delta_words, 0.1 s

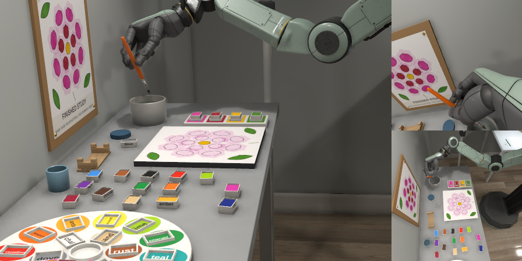R -163 253 1458, -31 64 -70, -90 4 44, 6, tips 20 43 149, 30 66 150, 7 68 150, -14 52 68. Camera 425, -2 29 96, 100 5 0

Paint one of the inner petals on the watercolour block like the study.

R right 1 down 10 away 2 tipaway 0 close 6t504518494i498489496m500493497r500500500
